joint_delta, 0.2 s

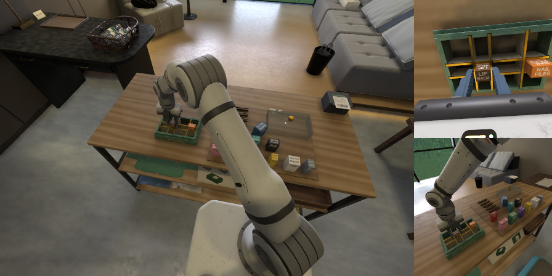R joints -43 55 77 0 48 44, 533 445 76, 0 0 -100, -1 -100 0, 35. Torso joints 549. Base. Camera -5 164 770, 56 11 -82, 19 -98 0

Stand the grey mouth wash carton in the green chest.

R500494501500505500507 B500500500
